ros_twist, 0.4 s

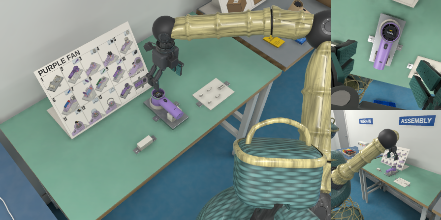R 691 -71 197, -1 1 -100, 27 -96 -1, 100. Base. Camera -123 335 1189, 54 -27 -79, -44 -90 0

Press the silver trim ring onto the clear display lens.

finished: true
